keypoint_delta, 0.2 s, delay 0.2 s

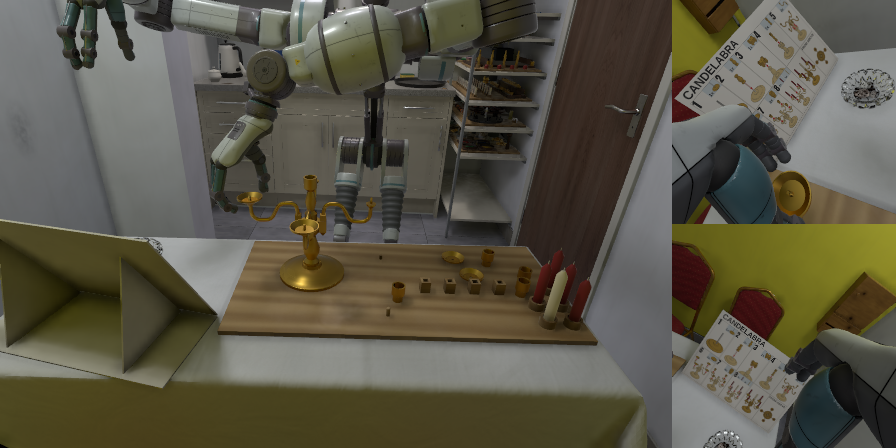R -469 79 900, 0 100 0, -16 0 -99, 119, tips 21 -14 152, 30 130 154, 6 130 155. L -191 346 812, 13 98 16, 70 -20 68, 67, tips 21 -14 153, 34 -101 154, 9 -102 155. Base. Camera 565, 1 46 89, 100 -1 0

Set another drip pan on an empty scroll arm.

Ri500500500m500500500 L519451495503499503497501497t500500501i500500500m500500500 B500500500
